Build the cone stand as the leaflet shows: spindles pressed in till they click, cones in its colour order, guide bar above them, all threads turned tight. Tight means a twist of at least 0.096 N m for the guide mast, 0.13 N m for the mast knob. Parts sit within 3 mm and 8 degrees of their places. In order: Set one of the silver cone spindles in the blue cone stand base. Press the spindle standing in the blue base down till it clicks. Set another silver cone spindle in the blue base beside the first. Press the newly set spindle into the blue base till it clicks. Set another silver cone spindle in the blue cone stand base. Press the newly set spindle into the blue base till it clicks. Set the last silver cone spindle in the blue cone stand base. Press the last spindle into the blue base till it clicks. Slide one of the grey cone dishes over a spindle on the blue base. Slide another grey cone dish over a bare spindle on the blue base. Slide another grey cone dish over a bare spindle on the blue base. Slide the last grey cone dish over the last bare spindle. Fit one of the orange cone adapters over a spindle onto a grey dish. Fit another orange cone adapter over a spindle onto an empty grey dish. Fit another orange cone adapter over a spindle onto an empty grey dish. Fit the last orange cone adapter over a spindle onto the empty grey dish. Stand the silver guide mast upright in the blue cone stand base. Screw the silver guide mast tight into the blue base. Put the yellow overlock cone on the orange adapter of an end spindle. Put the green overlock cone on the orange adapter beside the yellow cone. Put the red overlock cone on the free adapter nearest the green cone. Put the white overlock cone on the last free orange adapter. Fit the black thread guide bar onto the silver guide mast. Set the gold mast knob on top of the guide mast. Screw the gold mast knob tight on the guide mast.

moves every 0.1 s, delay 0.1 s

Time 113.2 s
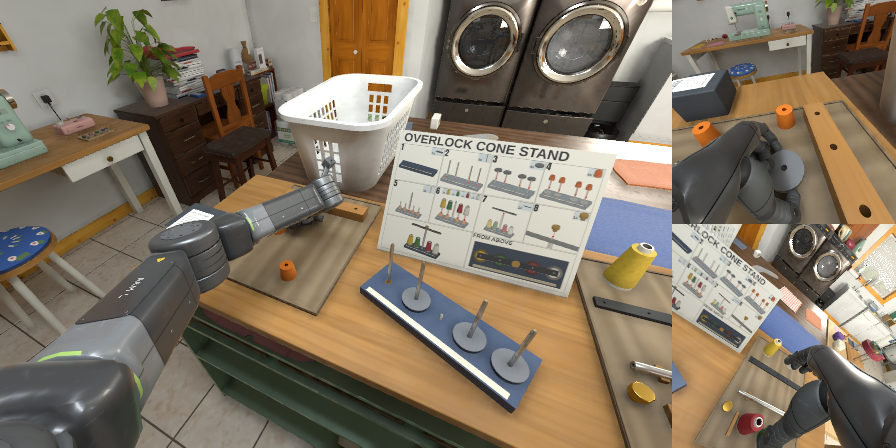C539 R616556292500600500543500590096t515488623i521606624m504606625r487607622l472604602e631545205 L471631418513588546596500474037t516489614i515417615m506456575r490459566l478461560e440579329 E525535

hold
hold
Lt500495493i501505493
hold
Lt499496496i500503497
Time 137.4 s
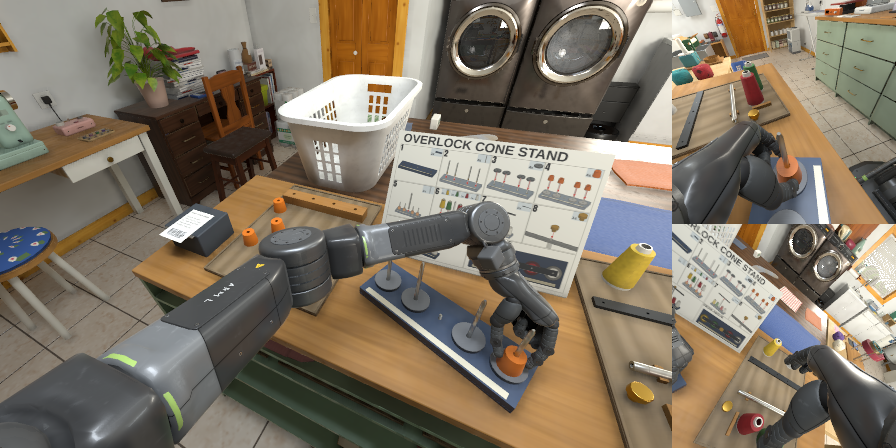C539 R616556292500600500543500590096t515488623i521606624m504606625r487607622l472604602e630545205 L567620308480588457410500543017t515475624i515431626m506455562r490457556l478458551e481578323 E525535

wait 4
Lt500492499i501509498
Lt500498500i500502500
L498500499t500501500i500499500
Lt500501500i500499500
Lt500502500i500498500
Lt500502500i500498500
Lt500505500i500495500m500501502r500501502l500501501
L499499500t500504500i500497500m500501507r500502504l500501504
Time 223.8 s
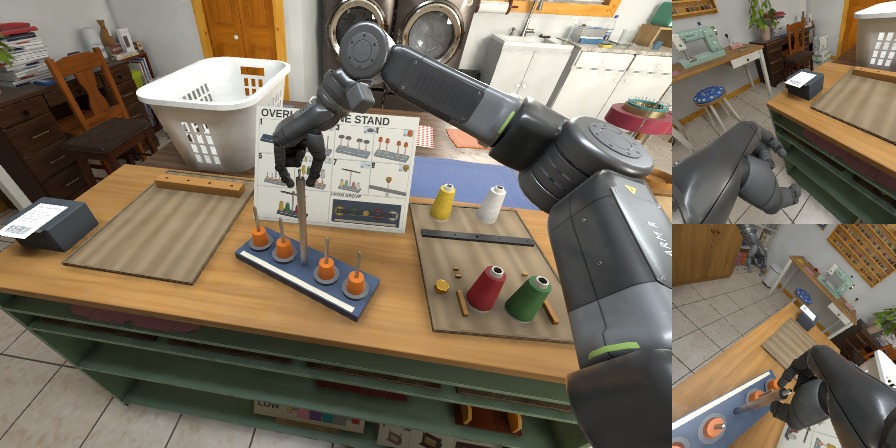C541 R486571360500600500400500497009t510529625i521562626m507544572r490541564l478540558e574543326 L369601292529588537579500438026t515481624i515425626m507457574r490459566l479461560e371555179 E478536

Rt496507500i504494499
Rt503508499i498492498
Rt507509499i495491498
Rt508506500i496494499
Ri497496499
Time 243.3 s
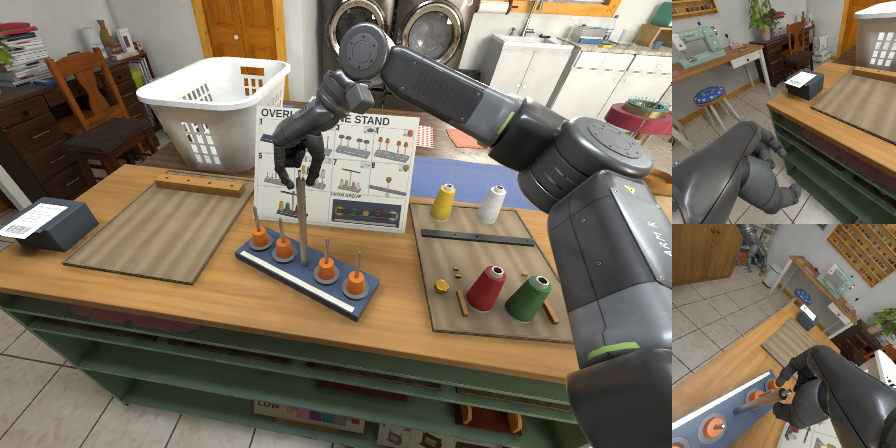C541 R485571360500600500400500497007t505530625i525560626m507544572r490541564l478540558e574543326 L369601292529588537579500438026t515481624i515425626m507457574r490459566l479461560e371555179 E478536

Rt503509499i498492499
Rt507509499i495491498
Rt508506500
Ri497496499
Rt508505499i497496498
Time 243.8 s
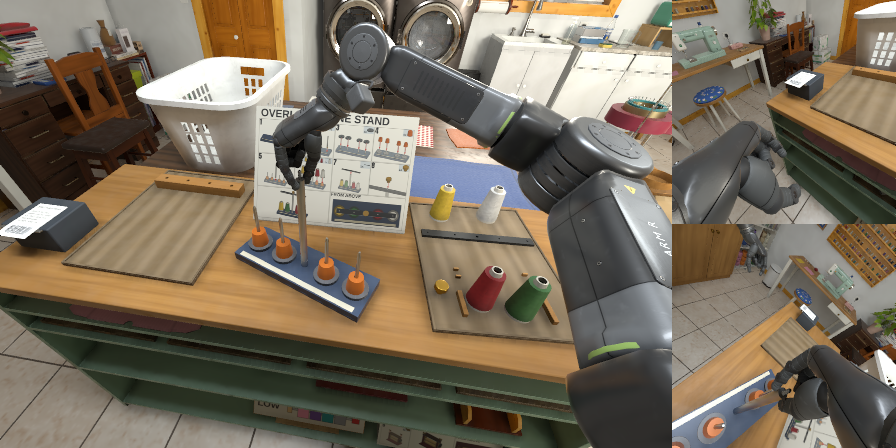C541 R485571360500600500400500497000t505537625i525553625m507544572r490541564l478540558e574543326 L369601292529588537579500438026t515481624i515425626m507457574r490459566l479461560e371555179 E478536

Rt508505499i496496498
Rt509505498i496496497
Rt509506498i495495498
Rt510507498i496494498
Ri496494498
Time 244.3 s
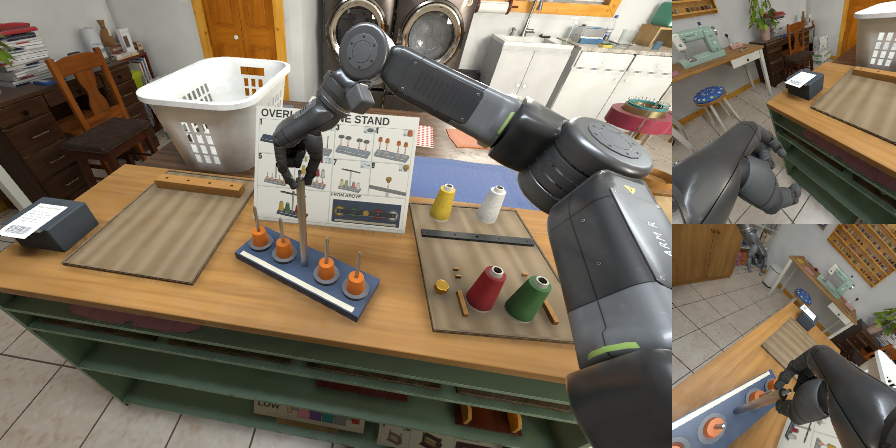C541 R485571360500600500400500497003t509533625i519557626m507544572r490541564l478540558e574543326 L369601292529588537579500438026t515481624i515425626m507457574r490459566l479461560e371555179 E478536

Rt508509497
Rt504500500i499501500
Rt503498500i500503500
Rt502496500i500505500
Rt499497499i501504499
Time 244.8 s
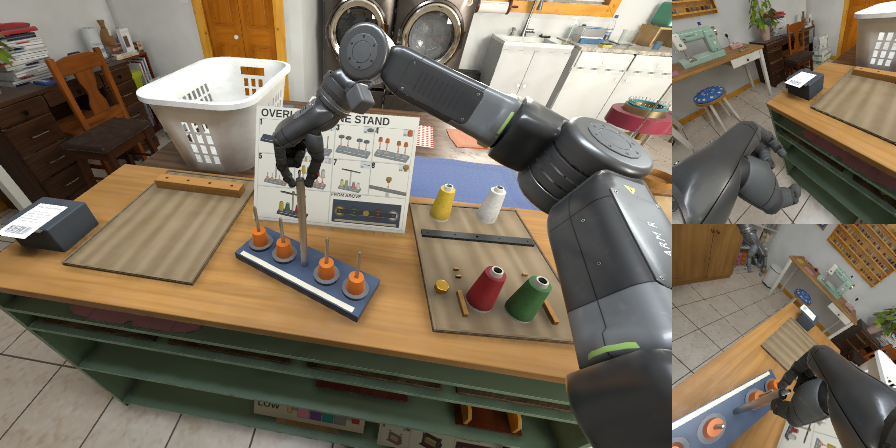C541 R485571360500600500400500497007t516531625i516561626m507544572r490541564l478540558e574543326 L369601292529588537579500438026t515481624i515425626m507457574r490459566l479461560e371555179 E478536

Rt493499500i505501500
Rt488503500i510497500
Rt488506500i511494500
Rt493507500i506494500
Rt500508499i500493499
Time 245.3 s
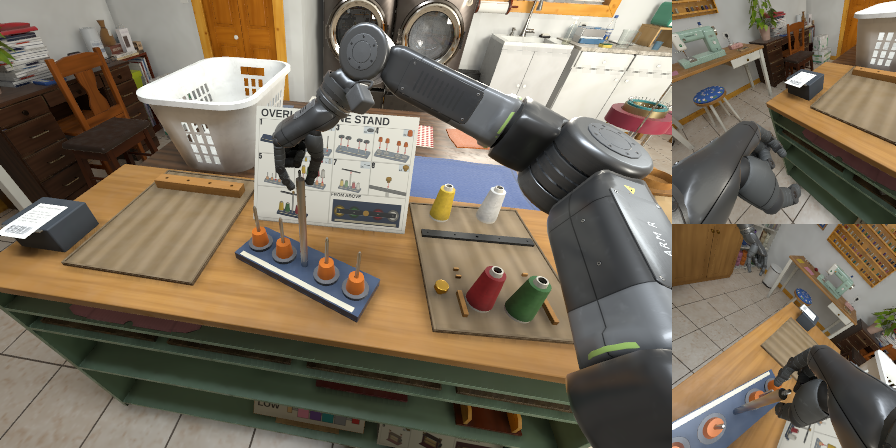C541 R485571360500600500400500497004t503532625i527559626m507544572r490541564l478540558e574543326 L369601292529588537579500438026t515481624i515425626m507457574r490459566l479461560e371555179 E478536

Rt506509499i496492498
Rt507508499i495491498
Rt508505500i497495499
Ri497496498
Rt508504499i497496498
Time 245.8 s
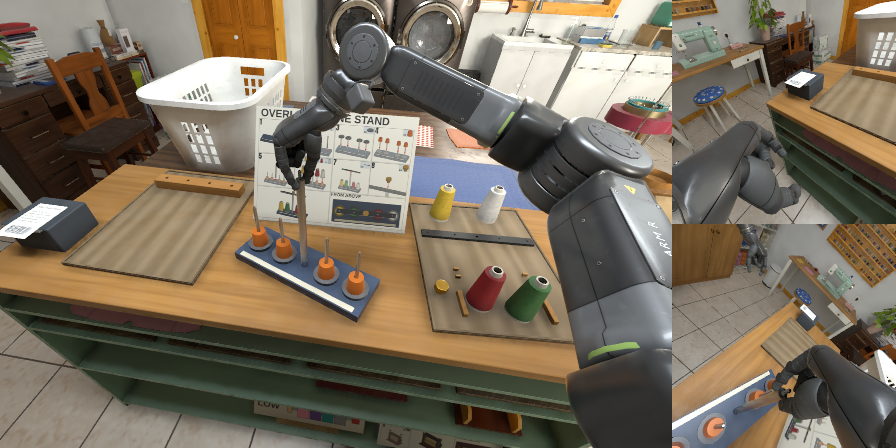C541 R485571360500600500400500497000t505537625i524554626m507544572r490541564l478540558e574543326 L369601292529588537579500438026t515481624i515425626m507457574r490459566l479461560e371555179 E478536

Rt509505499i496496498
Rt510505498i496495498
Ri496495498
Rt509508497i496494497
Rt508509497
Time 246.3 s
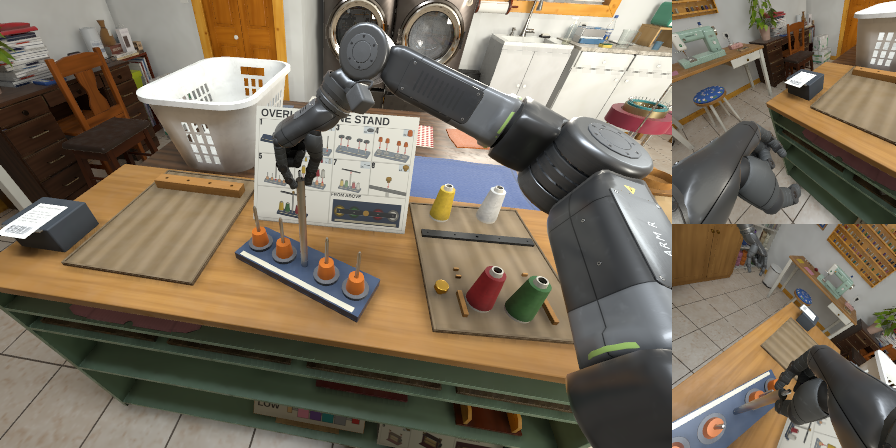C541 R485571360500600500400500497003t510533625i519557626m507544572r490541564l478540558e574543326 L369601292529588537579500438026t515481624i515425626m507457574r490459566l479461560e371555179 E478536

hold
Rt504499500i499502500
Rt503496500i499505500
Rt501496500
Rt496498500i504503500
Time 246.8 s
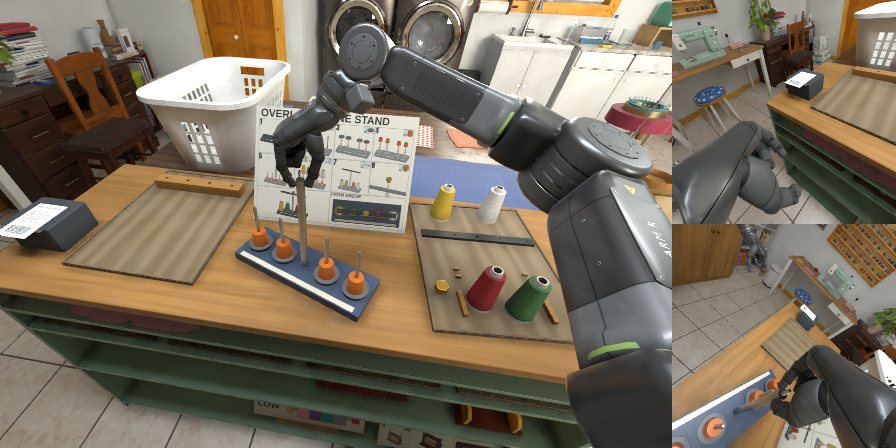C541 R485571360500600500400500497008t516530625i515561625m507544572r490541564l478540558e574543326 L369601292529588537579500438026t515481624i515425626m507457574r490459566l479461560e371555179 E478536

Rt490501500i509499500
Rt487505500i511496500
Rt490507500i508494500
Rt497507500i503493500
Rt504508499i498492499
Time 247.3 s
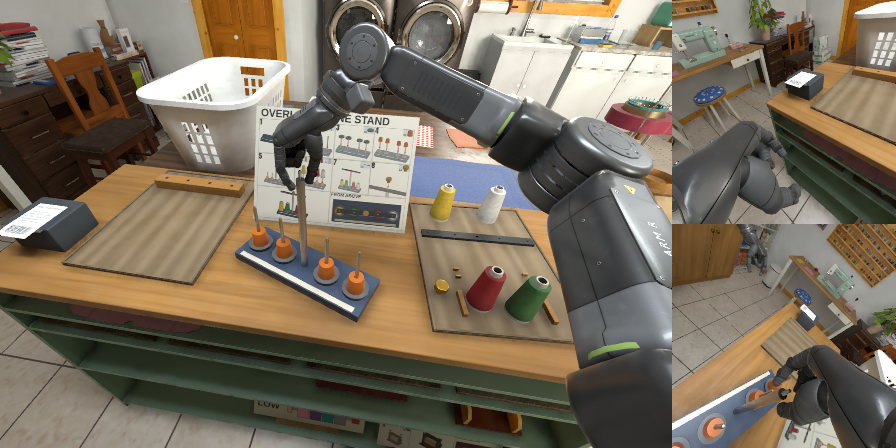C541 R485571360500600500400500497003t502533625i528558626m507544572r490541564l478540558e574543326 L369601292529588537579500438026t515481624i515425626m507457574r490459566l479461560e371555179 E478536

Rt508509499i495491498
Rt508506499i496494498
Ri497496498
Rt508505499i497496498
R501499499t509505499i497496498
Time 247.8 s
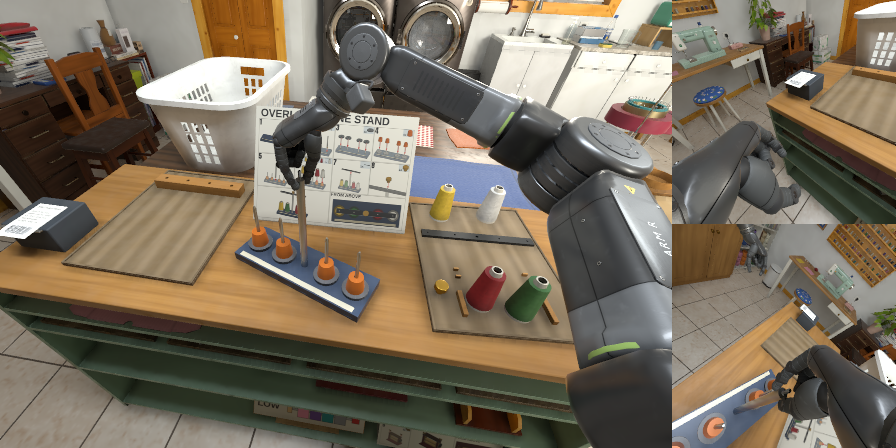C541 R485571360500600500400500497000t505536625i524554625m507544572r490541564l478540558e574543326 L369601292529588537579500438026t515481624i515425626m507457574r490459566l479461560e371555179 E478536

Ri496496498
Rt509505498i496496498
Rt509506498i495495498
Rt509507498
hold
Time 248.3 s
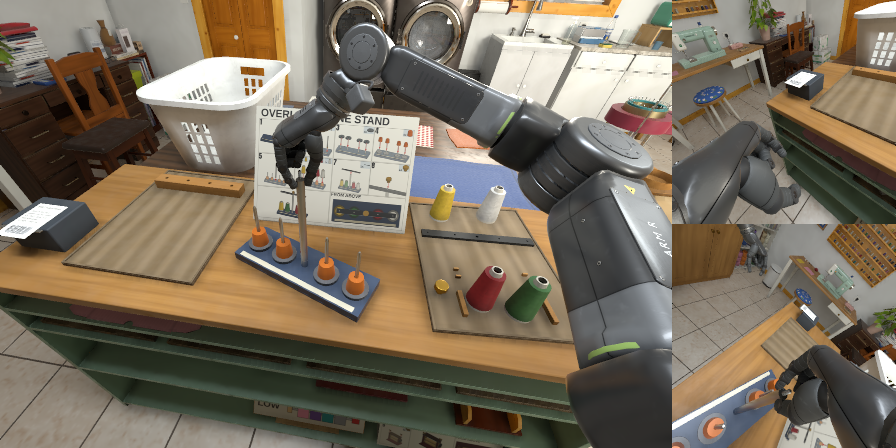C541 R485571360500600500400500497003t512533625i518558626m507544572r490541564l478540558e574543326 L369601292529588537579500438026t515481624i515425626m507457574r490459566l479461560e371555179 E478536

Rt504500500i499501500
Rt502497499i499504500
Rt501496500i499505500
Rt498497500i502503500
Rt492500500i507501500
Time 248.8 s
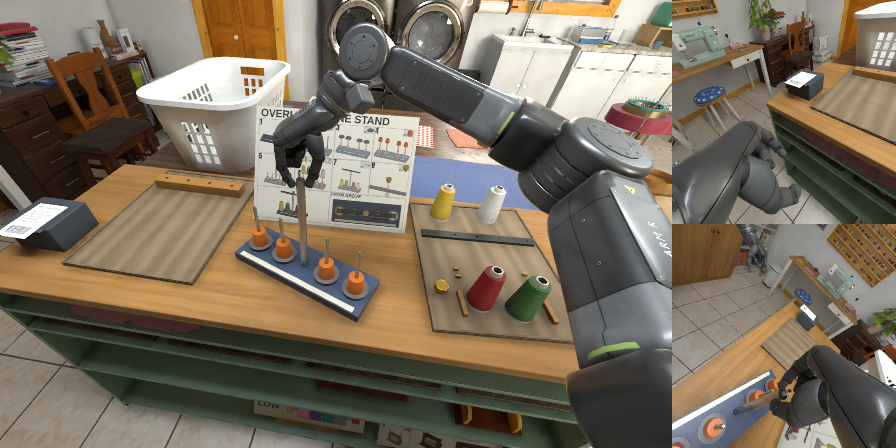C541 R485571360500600500400500497009t516529625i516562626m507544572r490541564l478540558e574543326 L369601292529588537579500438026t515481624i515425626m507457574r490459566l479461560e371555180 E478536

Rt488504500i511497500
Rt488506500i510494500
Rt494507499i505493499
Rt502508499i499492498
Rt507509499i495491498
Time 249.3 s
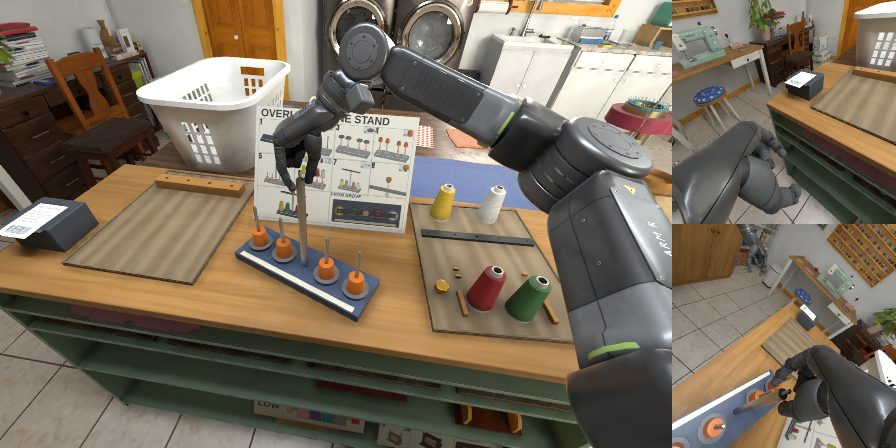C541 R485571360500600500400500497000t502535625i528556625m507544572r490541564l478540558e574543326 L369601292529588537579500438026t515481624i515425626m507457574r490459566l479461560e371555179 E478536

Rt507508499i495492498
Rt508505500i497496499
Ri497496498
Rt509505499i497496498
Rt509505498i496496498
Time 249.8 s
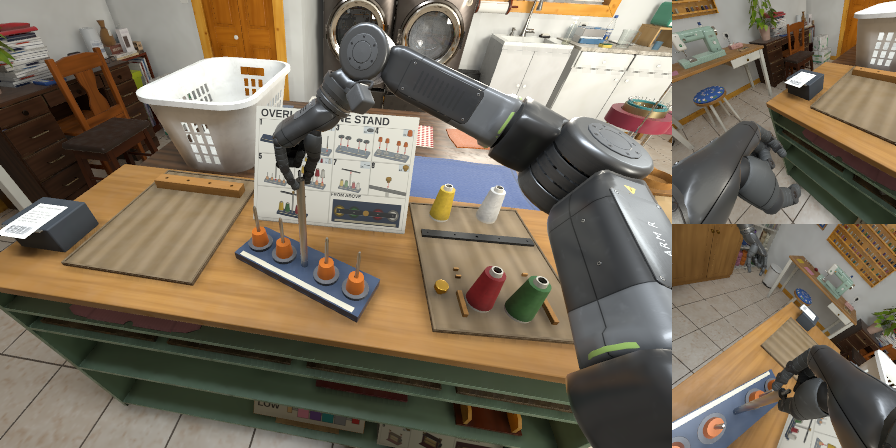C541 R485571360500600500400500497000t505536625i524554626m507544572r490541564l478540558e574543326 L369601292529588537579500438026t515481624i515425626m507457574r490459566l479461560e371555179 E478536

Rt510506498i496495498
Rt510507498i496495498
Rt509508498i496494498
Rt508509497
Rt507509497
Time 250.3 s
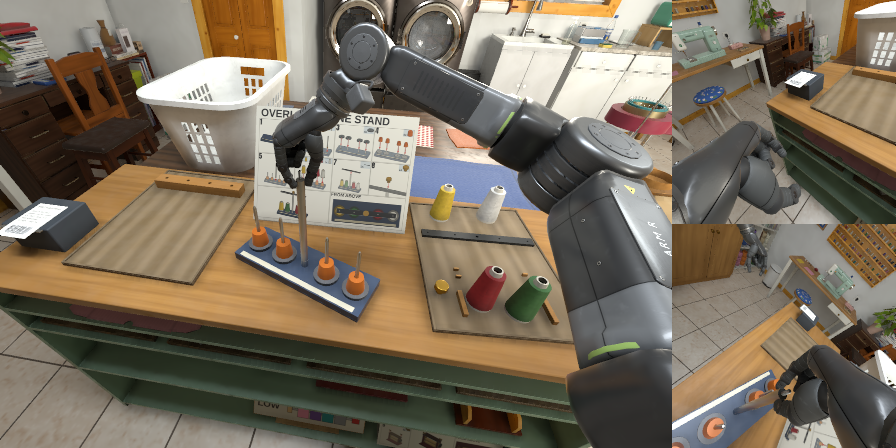C541 R485571360500600500400500497004t512532625i517558626m507544572r490541564l478540558e574543326 L369601292529588537579500438026t515481624i515425626m507457574r490459566l479461560e371555179 E478536

Rt503498500i499503500
Rt502496500i499505500
Rt500496500i500505500
Rt495498500i505502500
Rt490502500i510498500
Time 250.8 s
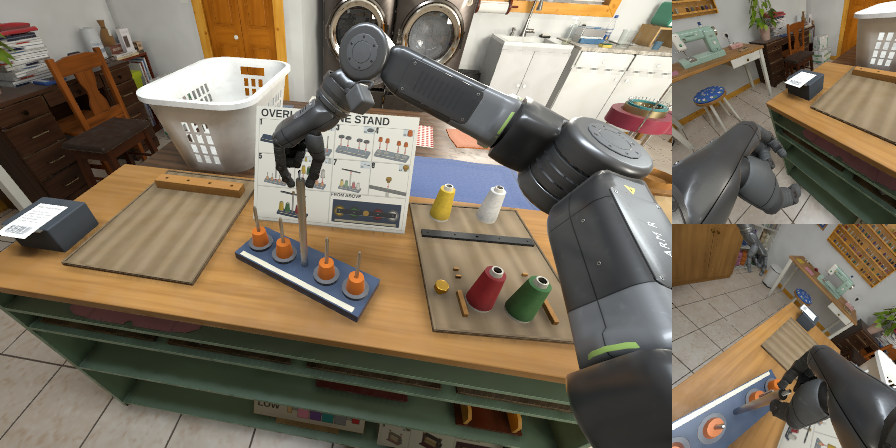C541 R485571360500600500400500497010t515528625i516563626m507544572r490541564l478540558e574543326 L369601292529588537579500438026t515481624i515425626m507457574r490459566l479461560e371555180 E478536

Rt488506500i512495500
Rt492507499i508494499
Rt498508500i501493499
Rt505508499i496492498
Rt507509499i494491498
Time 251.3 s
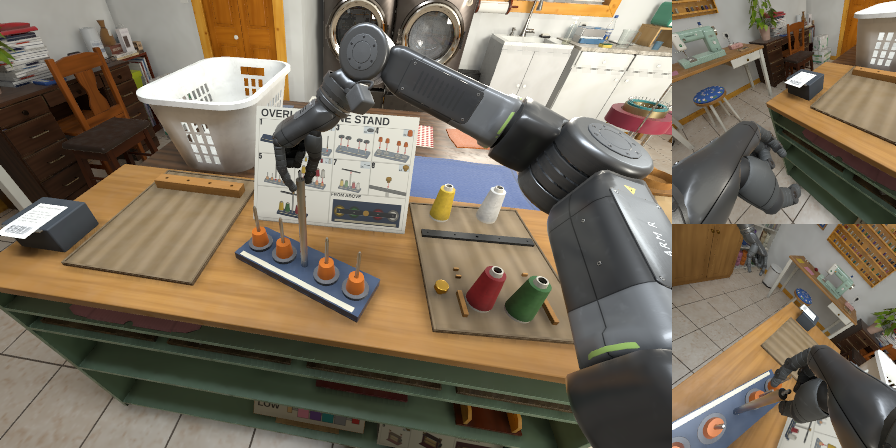C541 R485571360500600500400500497000t503536625i527555625m507544572r490541564l478540558e574543326 L369601292529588537579500438026t515481624i515425626m507457574r490459566l479461560e371555179 E478536

Rt508505500i497495499
Rt506503500i497496499
Rt507504499
Rt508504499i496496498
Rt509505498i496496497
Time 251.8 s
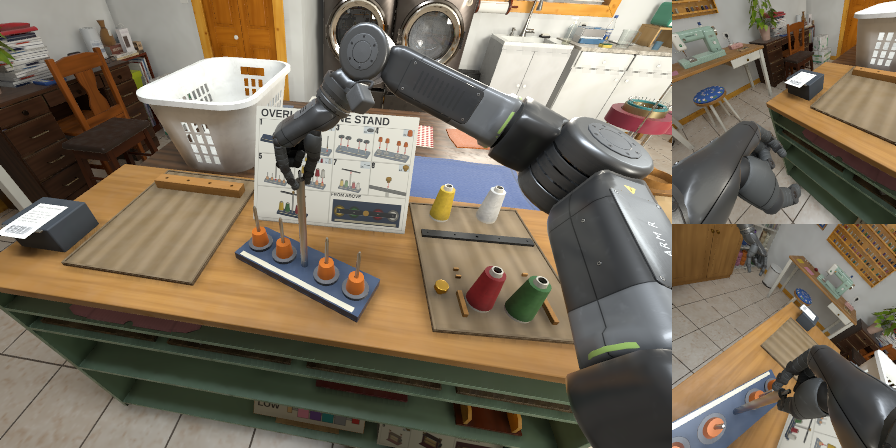C541 R485571360500600500400500497000t506536625i523554626m507544572r490541564l478540558e574543326 L369601292529588537579500438026t515481624i515425626m507457574r490459566l479461560e371555180 E478536

Rt510506498i496496497
Ri496494498
Rt509508498
hold
Rt504500500i499501500
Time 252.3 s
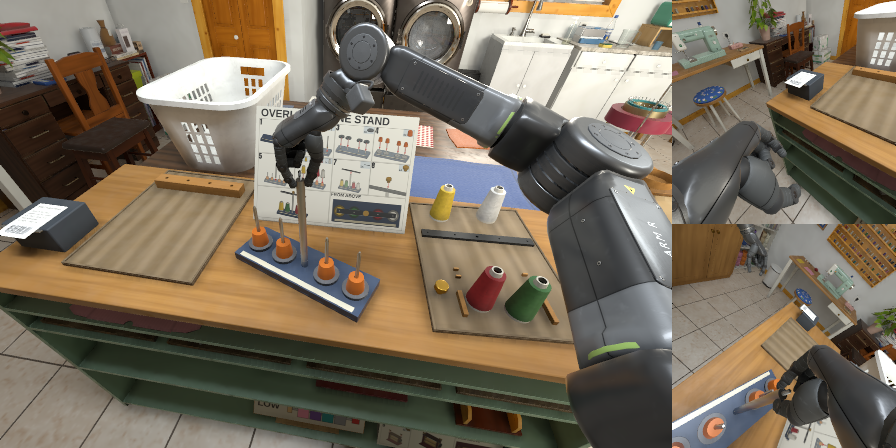C541 R485571360500600500400500497004t514532625i516558626m507544572r490541564l478540558e574543326 L369601292529588537579500438026t515481624i515425626m507457574r490459566l479461560e371555179 E478536

Rt502496499i499504499
Ri499505499
Rt497497500i503503500
Rt491500500i508500500
Rt487504500i511496500
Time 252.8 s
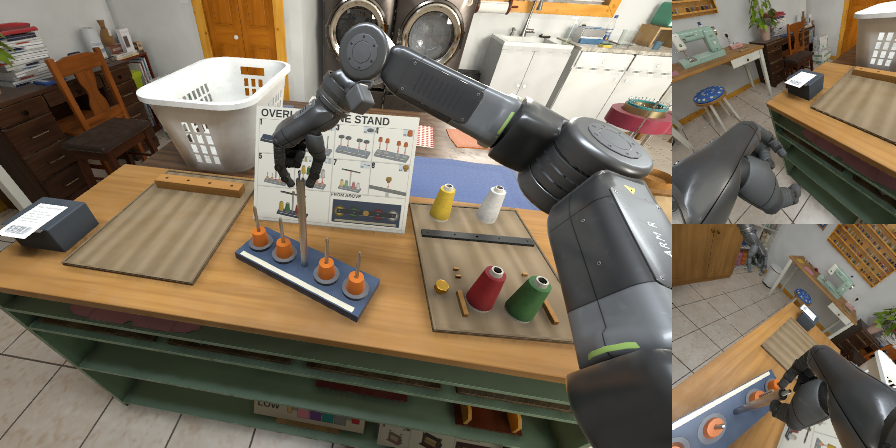C541 R485571360500600500400500497011t514528625i518563626m507544572r490541564l478540558e574543326 L369601292529588537579500438026t515481624i515425626m507457574r490459566l479461560e371555180 E478536

Rt489507500i510494500
Rt496507500i504494500
Rt503508500i498492499
Rt508509499i495491498
Rt508506499i495494498
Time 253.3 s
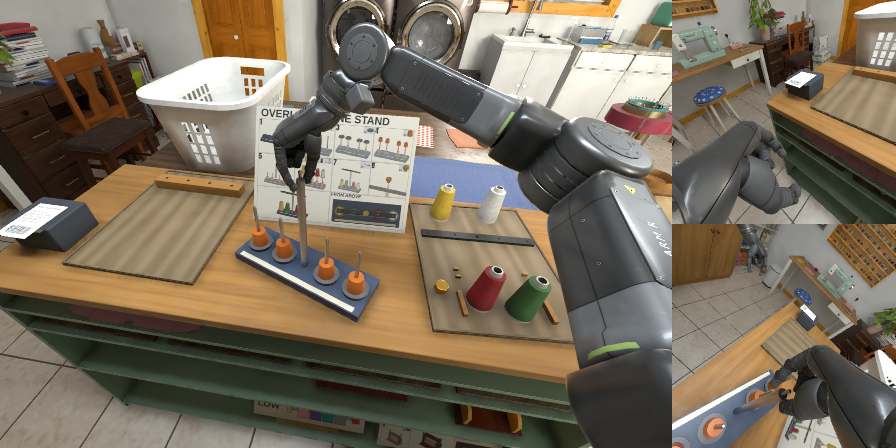C541 R485571360500600500400500497000t504536625i526554625m507544572r490541564l478540558e574543326 L369601292529588537579500438026t515481624i515425626m507457574r490459566l479461560e371555179 E478536

R501500499
Rt508505499i497496498
Ri497496498
Rt509506499i496496498
Rt510506498i496496498
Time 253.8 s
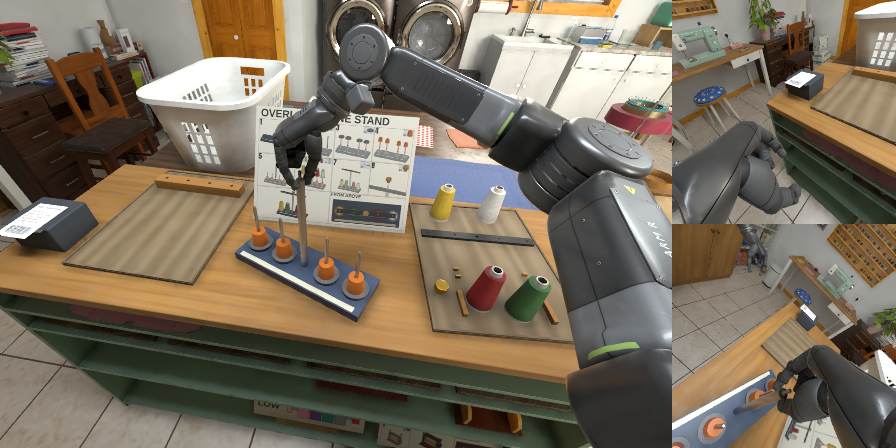C541 R485571360500600500400500497000t506535625i522555625m507544572r490541564l478540558e574543326 L369601292529588537579500438026t515481624i515425626m507457574r490459566l479461560e371555180 E478536

Rt510507498i496495498
Rt510508498i497493498
hold
Rt504500500i498501500
Rt503498499i499503499
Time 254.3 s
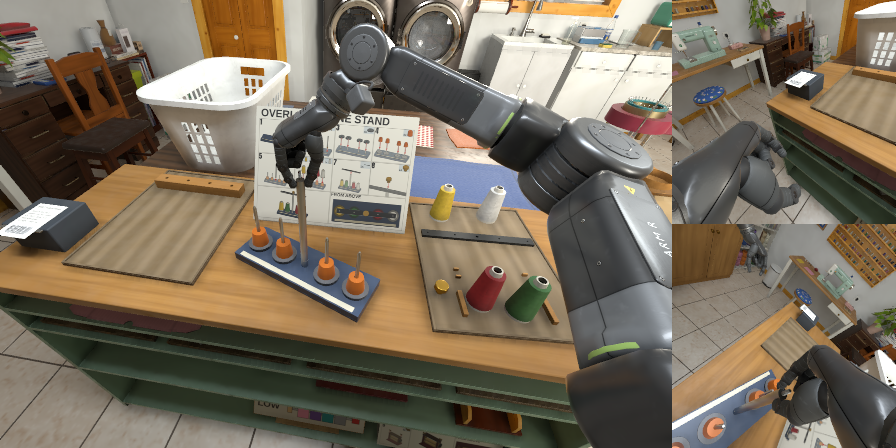C541 R485571360500600500400500497004t514532625i516558626m507544572r490541564l478540558e574543326 L369601292529588537579500438026t515481624i515425626m507457574r490459566l479461560e371555180 E478536

Rt502496499i499505499
Rt499497500i501504500
Rt493499500i506502500
Rt488503500i510497500
Rt488506500i511494500
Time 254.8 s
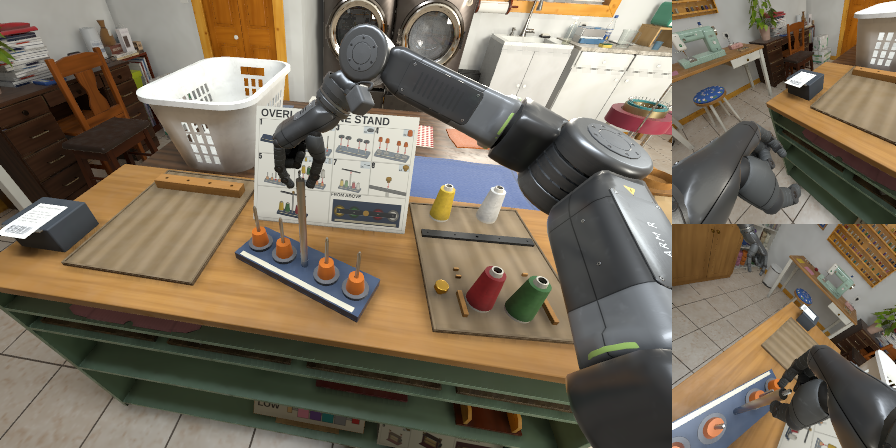C541 R485571360500600500400500497010t512529625i520563625m507544572r490541564l478540558e574543326 L369601292529588537579500438026t515481624i515425626m507457574r490459566l479461560e371555179 E478536

Rt493507500i506494500
Rt500507499i500493499
Rt506509499i496491498
Rt507508499i495491498
Rt508505500i497495499
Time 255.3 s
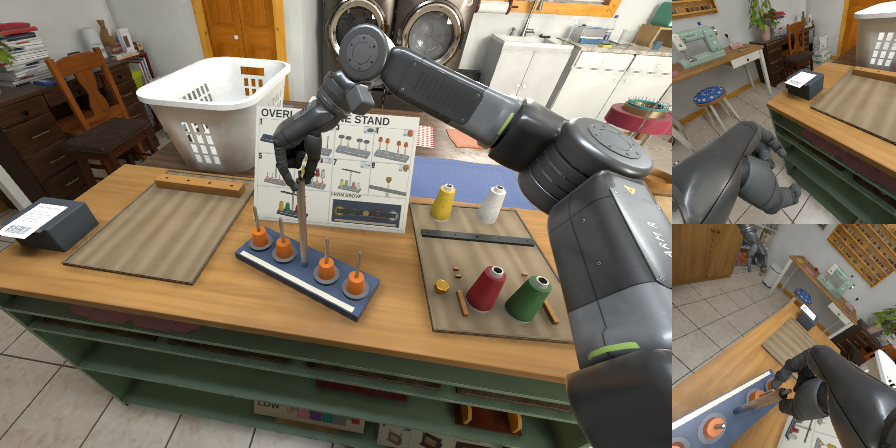C541 R486571360500600500400500497000t504537625i526553625m507544572r490541564l478540558e574543326 L369601292529588537579500438026t515481624i515425626m507457574r490459566l479461560e371555179 E478536

Ri497496498
Rt509505499i497496498
Ri496496498
Rt509506498i495496498
Rt510506498
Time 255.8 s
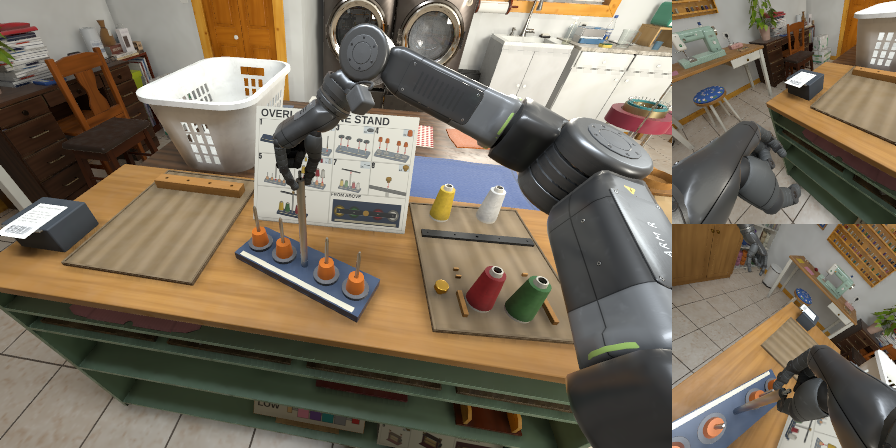C541 R485571360500600500400500497000t506535625i522556626m507544572r490541564l478540558e574543326 L369601292529588537579500438026t515481624i515425626m507457574r490459566l479461560e371555179 E478536

Rt511507498i496494498
Rt511508498
Rt510509498
Rt506499500i499502500
Rt503496500i499505500
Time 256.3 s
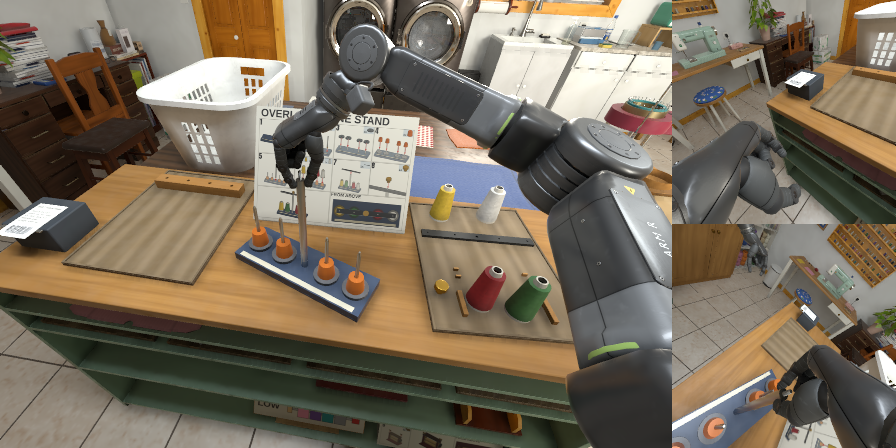C541 R485571360500600500400500497004t514532625i516558626m507544572r490541564l478540558e574543326 L369601292529588537579500438026t515481624i515425626m507457574r490459566l479461560e371555180 E478536

Rt501496499
Rt495498500i503503500
Rt490501500i509499500
Rt487505500i511496500
Rt491507499i509494499
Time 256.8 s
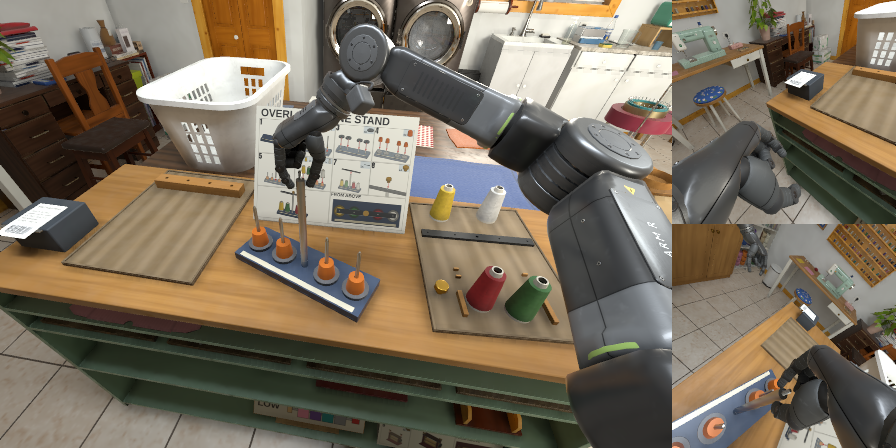C541 R485571360500600500400500497009t509529625i522562626m507544572r490541564l478540558e574543326 L369601292529588537579500438026t515481624i515425626m507457574r490459566l479461560e371555179 E478536

Rt498507500i503494499
Rt504508499i497492498
Rt507509499i495491498
Rt508506500i496494499
Ri497496499
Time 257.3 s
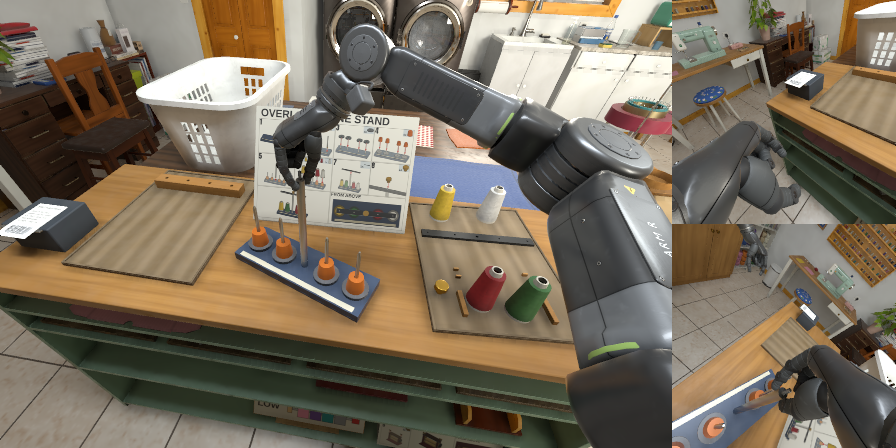C541 R485571360500600500400500497000t505537625i525554625m507544572r490541564l478540558e574543326 L369601292529588537579500438026t515481624i515425626m507457574r490459566l479461560e371555179 E478536

Rt508505499i497496498
Rt508505499i496496498
Rt509505498i496496498
Rt510506498i496496498
Rt511507498i496496498
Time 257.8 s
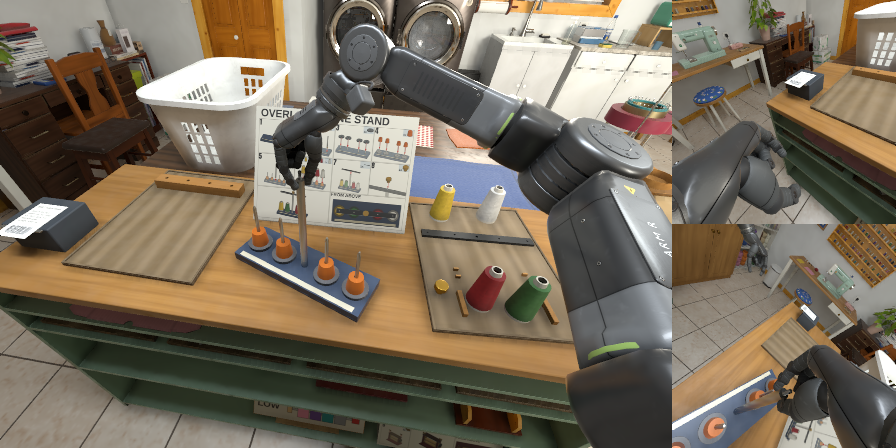C541 R485571360500600500400500497000t507534625i521555625m507544572r490541564l478540558e574543326 L369601292529588537579500438026t515481624i515425626m507457574r490459566l479461560e370555180 E478536

Rt510508498
Ri498495498
Rt501507498i499496499
Rt499500499i499501500
Rt498494500i498507501
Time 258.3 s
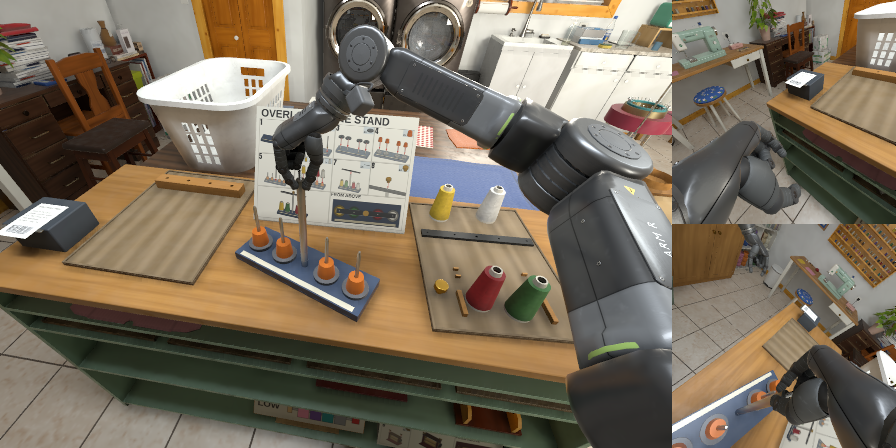C541 R485571359500600499400500497000t518535625i517555625m507544572r490541564l478540558e574543327 L369601292529588537579500438026t515481624i515425626m507457574r490459566l479461560e371555180 E478536

Rt499493500i498508500
hold
Rt499498500
Ri500501500
Rt499500500
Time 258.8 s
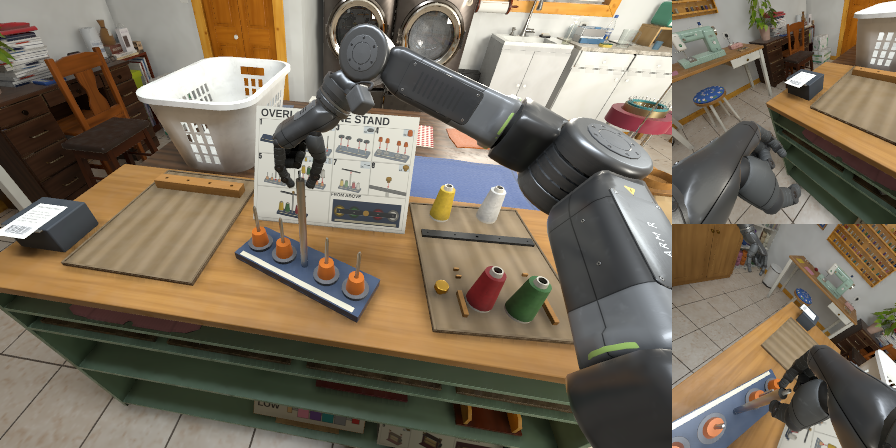C541 R485571360500600500400500497011t516528625i515563625m507544572r490541564l478540558e574543326 L369601292529588537579500438026t515481624i515425626m507457574r490459566l479461560e371555179 E478536

hold
Rt499501500i500502500m500500502r500500501l500499501
Rr500500502l501499502
Rt500499500i500503500
Rt500498500i500503500
hold
Rr500499500
Rt500499500
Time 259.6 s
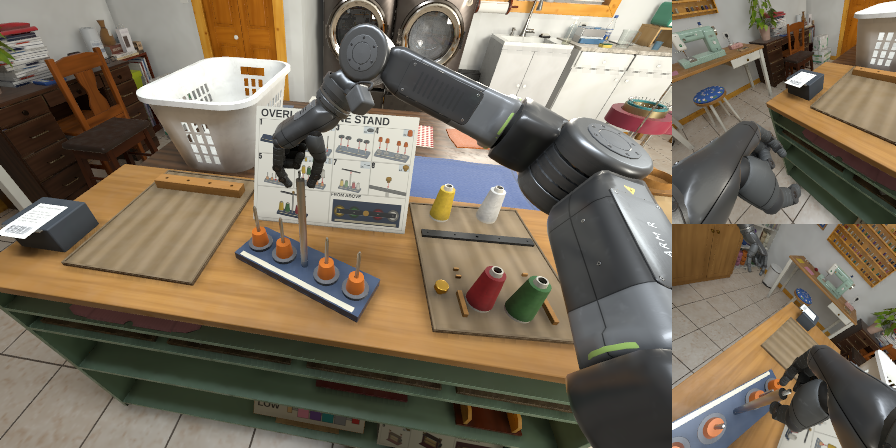C541 R485571360500600500400500497014t515527625i515567625m507544574r490540566l479539560e574543326 L369601292529588537579500438026t515481624i515425626m507457574r490459566l479461560e371555179 E478536

R501501499
R501504499
R502506500
R502506500
R501505499m499499500
R501505499e502498499
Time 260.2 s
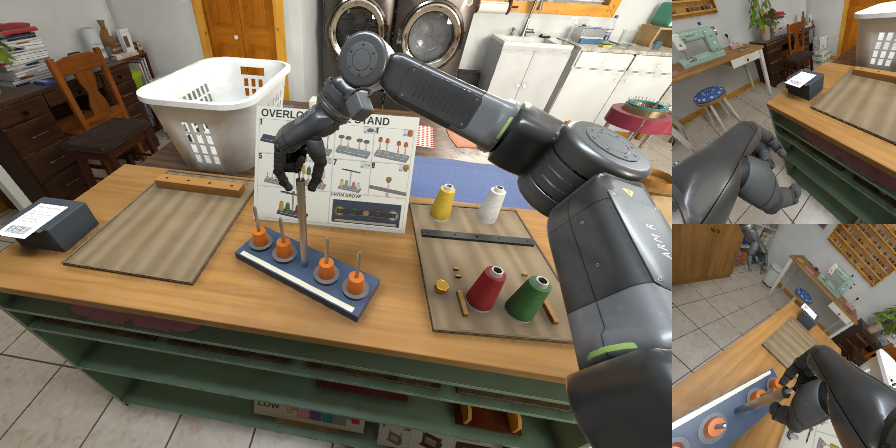C541 R486574360500600500400500497014t515526625i515567625m507544574r490540566l479539560e574544326 L369601292529588537579500438026t515481624i515425626m507457574r490459566l479461560e371555179 E478536

Re502499499
hold
R501500499
hold
hold
hold
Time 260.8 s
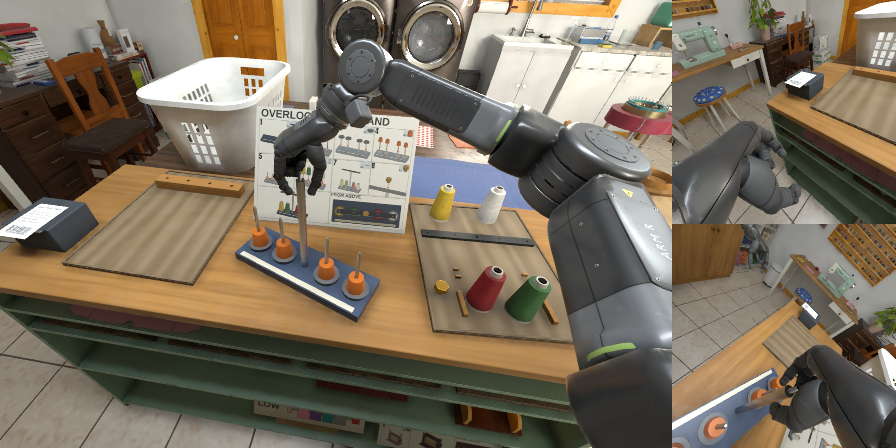C541 R485575360500600500400500497014t515526625i516567625m506543574r490540566l479539560e575544326 L369601292529588537579500438026t515481624i515425626m507457574r490459566l479461560e371555180 E478536

R502499498
hold
Rm501500500
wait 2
Rt500506500i500496500
hold
Rt500505500i500496500m499500500
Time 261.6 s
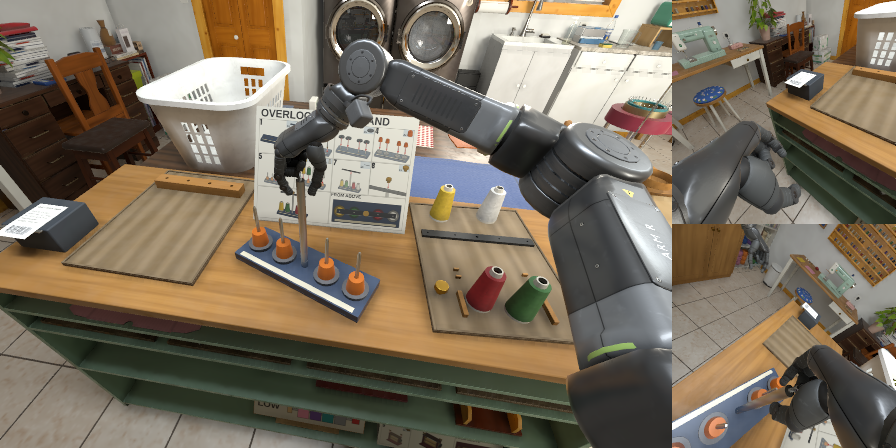C541 R486575360500600500400500497010t515529625i516565625m507543574r490540566l479539560e575544326 L369601292529588537579500438026t515481624i515425626m507457574r490459566l479461560e371555179 E478536

Rt500505500i500496500
Rt500500499i500496500
Rt500500499i500495500
Ri500495500
Rt501507498i501495498
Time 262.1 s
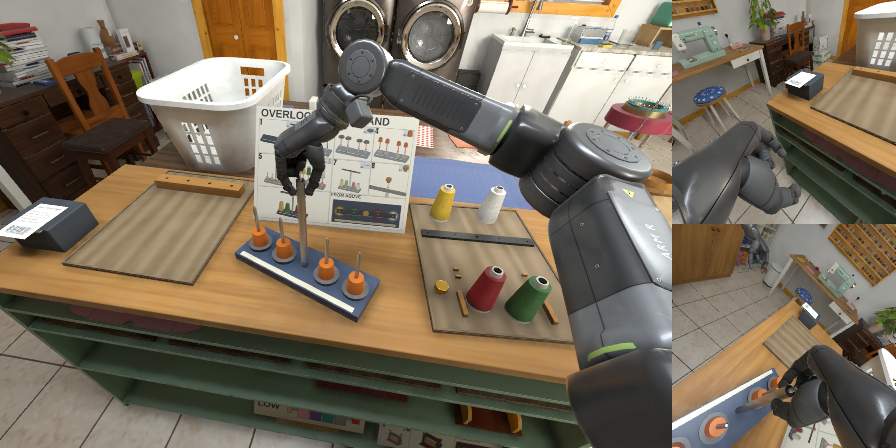C541 R486575360500600500400500497006t515531624i516560626m506544574r490540566l479539560e575544326 L369601292529588537579500438026t515481624i515425626m507457574r490459566l479461560e371555179 E478536

Rt502522493i503481492m500500497r500501498l500500498
Rt504534485i506470484r500500497
R502499499501503500500t505537482i507467481m501500497r500500497l501500497
R501499499501509500500t504531486i506471485m501500497r500500497
R501498499500513500500t504528488i505474487m500500497r500500497l501500498
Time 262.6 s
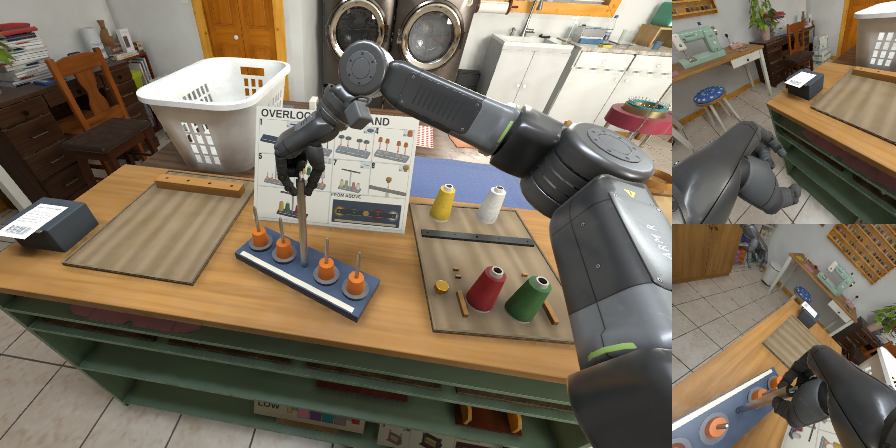C541 R486576360500600500400500500002t515534624i516558625m506544572r490540563l479539557e575544326 L369601292529588537579500438026t515481624i515425626m507457574r490459566l479461560e371555179 E478536

R502498499500515501500t505532486i506471485m500500497r500500497l500500498
R502498499501516501500t506535483i506468482m500500497r500500497l500500498
R502498499501516500500t507537482i507467481m500500497r500500497l500500498
R502498499501514500500m500500497l500501498e505492497
R502498499501510500500r499501498l500501498
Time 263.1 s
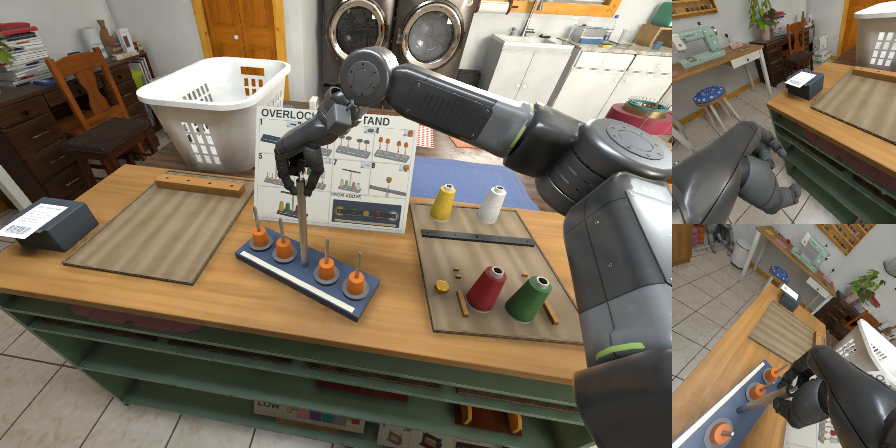C541 R486575360500600499404501529003t512534624i517558625m506546571r491540558l479540553e579541324 L369601292529588537579500438026t515481624i515425626m507457574r490459566l479461560e371555179 E478536

R502498499502507501500
R502498499502505501500
R502498499502505500500t510536481m500500497r500501499l500501499
R502498499501505500500
R502498499502505500500
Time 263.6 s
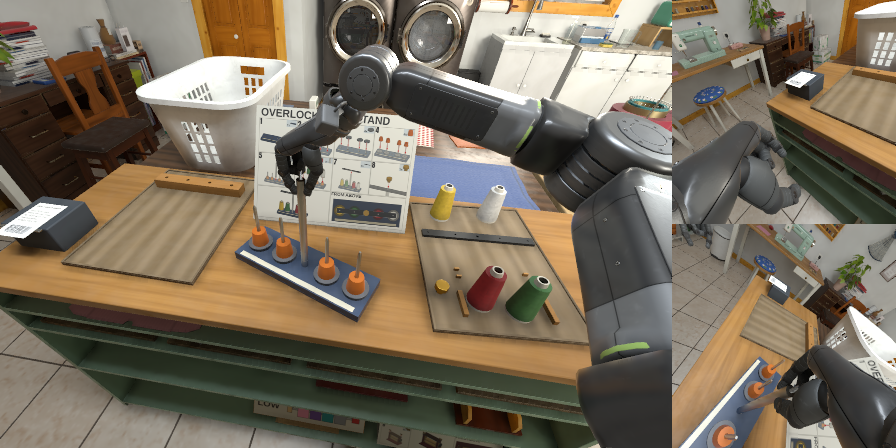C541 R486575359500600498408500538003t512535623i517558625m506547570r490541556l478541551e580540324 L369601292529588537579500438026t515481624i515425626m507457574r490459566l479461560e371555179 E478536

R502498499502505500500r500502499
R502498500502506500500
R502498500502506500500
R502498499502505500500t511536481
R502498499502505500500
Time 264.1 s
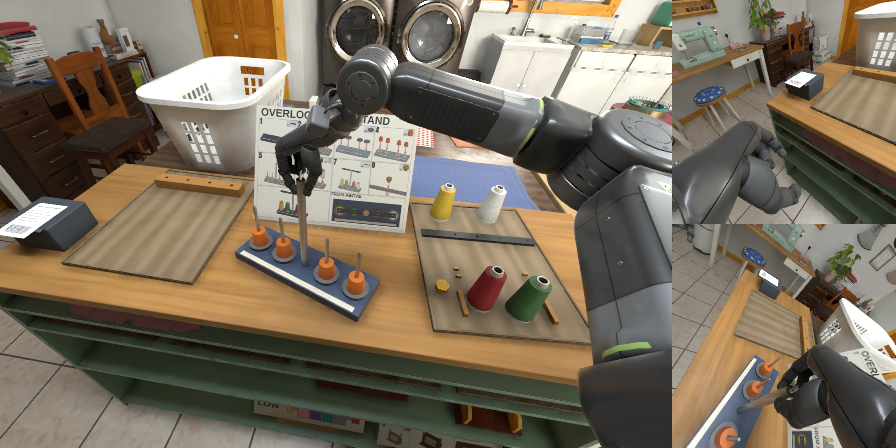C541 R486575360500600499412500547003t512535623i517558625m506547570r490543556l478542551e581539323 L369601292529588537579500438026t515481624i515425626m507457574r490459566l479461560e371555179 E478536

R502498499501507500500
R502498499501512500500
R502498499502513499500t513536481m500500497e500492498
R503498499502510499500
R503498499502507500500
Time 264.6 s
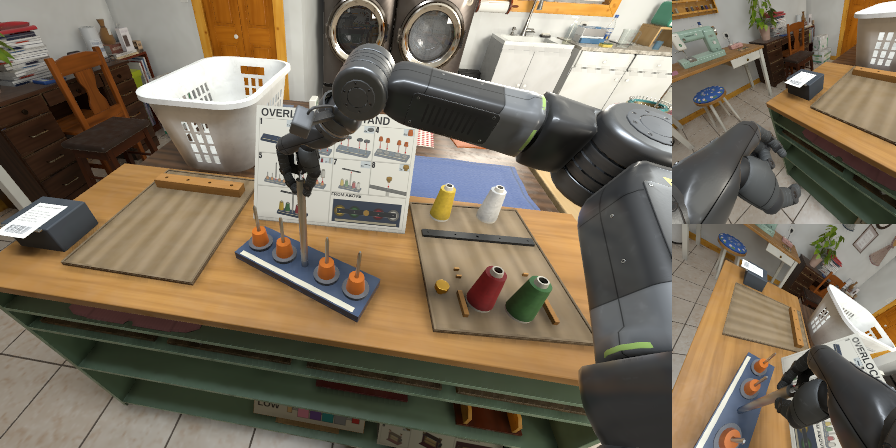C541 R486575360500600499420501561003t511535623i517558625m506548570r490543556l478542551e581537323 L369601292529588537579500438026t515481624i515425626m507457574r490459566l479461560e371555179 E478536

R503498499502506500500
R502498499502506499500
R502499499500498500500
Rt515536481m501500497
hold
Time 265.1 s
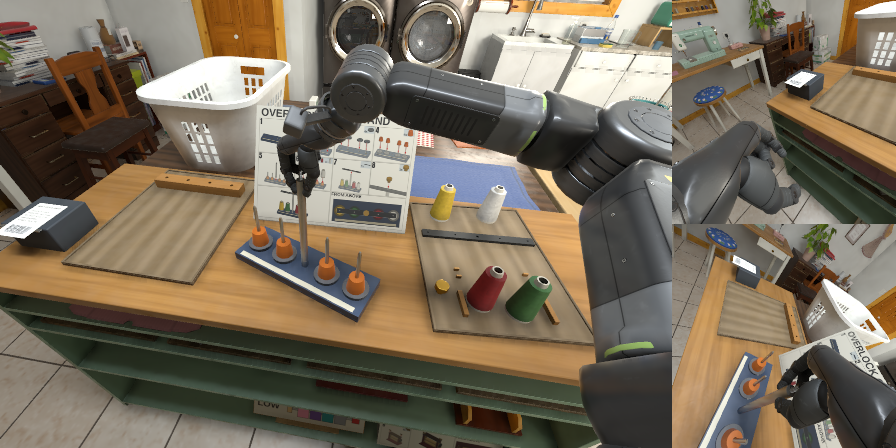C541 R486575360498600498422500562003t511535623i517558625m506548569r490543556l478542551e581537323 L369601292529588537579500438026t515481624i515425626m507457574r490459566l479461560e371555179 E478536

hold
hold
R502499499501504499500t515539478i507465479
R502499499501509499500
R502499499501511499500t516539478
R502499499501510499500
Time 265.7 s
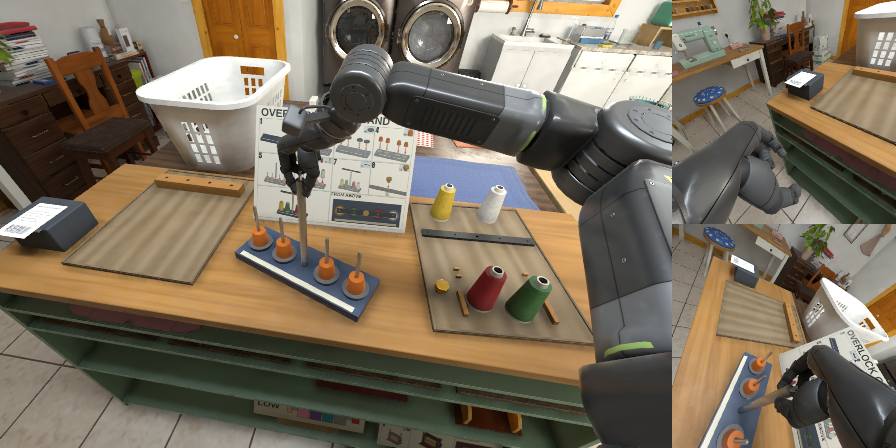C541 R486575360499600498426500568003t511535623i517558625m506548569r490543556l478542551e580536323 L369601292529588537579500438026t515481624i515425626m507457574r490459566l479461560e371555179 E478536

R502499499501507499500
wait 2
Rt514531486i505472486
Rt505511497i501490497m500500499
Rt500499500i500501500m500500499
Rt500499500i500501500m500500499
